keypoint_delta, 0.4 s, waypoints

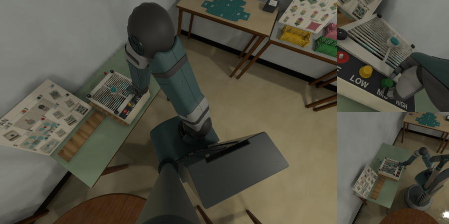R -237 701 389, 0 100 0, -78 0 63, 15, tips 15 25 124, 15 67 124, 6 43 71. Base. Camera 1573, 0 93 36, 100 0 0

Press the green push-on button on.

R499488500513499491489499511t500490500i499512501m500500502 B500500500
